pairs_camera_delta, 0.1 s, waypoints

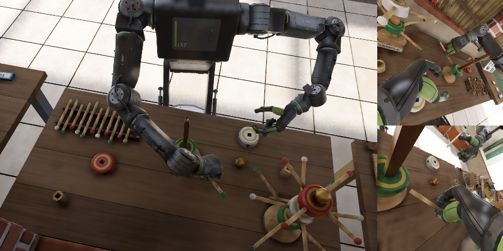R 71 179 1001, 7 67 74, 83 -45 33, 7, tips 15 36 124, 23 59 125, 6 59 125, -11 42 56, -22 42 51. L 254 -23 1043, -92 -6 40, 16 -96 25, 48, tips 15 -15 124, 24 -78 125, 7 -79 125, -10 -40 66, -22 -39 60. Base. Camera 1073, 5 -52 -85

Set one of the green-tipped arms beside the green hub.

R: position x=-1 y=-1 z=+1 grip=-7 thumb thumb_x=+2 thumb_y=+12 thumb_z=-4 index index_x=+0 index_y=-5 index_z=-1 middle middle_x=+0 middle_y=-5 middle_z=-2 ring ring_x=+1 ring_y=+0 ring_z=+0 little little_x=+1 little_y=-1 little_z=+1 | L: position x=+0 y=+0 z=+0 grip=+1 thumb thumb_x=+0 thumb_y=+0 thumb_z=+0 index index_x=+0 index_y=+0 index_z=+0 middle middle_x=+0 middle_y=-1 middle_z=+0 ring ring_x=+0 ring_y=+0 ring_z=+0 little little_x=+0 little_y=+0 little_z=+0 | base forward=+0 left=+0 turn_left=+0.0
